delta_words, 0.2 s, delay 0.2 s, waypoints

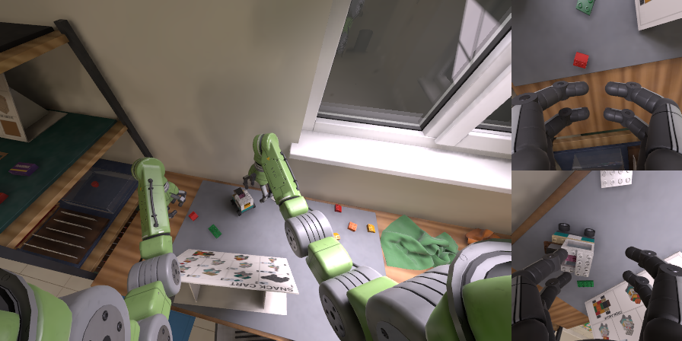R 6 710 440, -12 99 -10, 70 1 -72, 74, tips 18 -45 147, 18 45 147, -18 45 147, -18 -45 146. L -333 724 367, 0 100 0, -41 0 -91, 18, tips 19 17 131, 18 -17 130, -18 -17 130, -18 17 130. Base. Camera 884, 0 79 61, 100 0 0

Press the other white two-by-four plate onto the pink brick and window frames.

R right 20 up 10 away 10 tipnear 2 cw 39 tipleft 3 close 1t500500500i500500500m500500500r500500500 L right 1 tipaway 0 close 1t500500500i500500500m500500500r500500500 B500500500
